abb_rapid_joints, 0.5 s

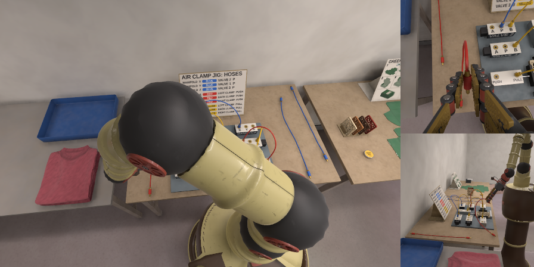R joints -52 8 37 109 -68 31 -52, 441 312 320, 50 -14 -86, -25 -97 1, 15. Torso joints 433. Base. Camera 40 178 1108, 49 -15 -86, -29 -96 0
MoveAbsJ [-51.9,7.9,37.4,108.7,-68.2,30.8,-52.3], vmax, fine, tool0;
g_MoveTo 14.6;
Set_torso [432.6];
Set_base [0.0,0.0,0.0];

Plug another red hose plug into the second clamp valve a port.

MoveAbsJ [-38.0,8.7,54.3,96.1,-100.3,32.2,-32.6], vmax, fine, tool0;
g_MoveTo 0.0;
Set_base [0.0,0.1,0.0];
